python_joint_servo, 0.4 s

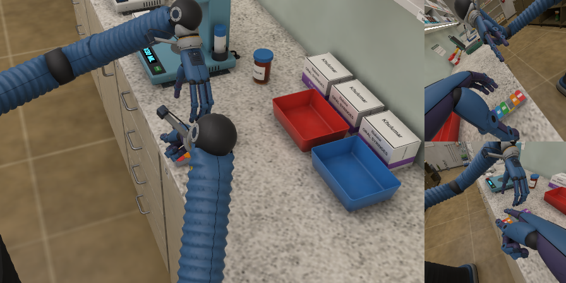R joints 80 30 -42 103 -72 93 -139, 616 -33 180, -66 28 -69, 60 76 -26, 0, tips 33 101 116, 27 161 111, 6 31 67, -8 29 61. L joints 88 36 -51 86 108 -95 -28, 762 163 144, -17 -3 -98, -9 100 -2, 99, tips 15 16 141, 23 -98 142, 6 -99 143, -11 -99 138. Torso joints 234. Camera 432 -822 978, 28 68 -68, 93 -37 1
right.servo_j([1.395, 0.527, -0.734, 1.791, -1.263, 1.626, -2.419])
right.gripper.move(0.000)
right.move_thumb(0.033, 0.101, 0.116)
right.move_index(0.027, 0.161, 0.111)
right.move_middle(0.006, 0.031, 0.067)
right.move_ring(-0.008, 0.029, 0.061)
left.servo_j([1.536, 0.624, -0.888, 1.506, 1.888, -1.663, -0.484])
left.gripper.move(0.099)
left.move_thumb(0.015, 0.016, 0.141)
left.move_index(0.023, -0.098, 0.142)
left.move_middle(0.006, -0.099, 0.143)
left.move_ring(-0.011, -0.099, 0.138)
torso.move(0.234)

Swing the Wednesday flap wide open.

finish()
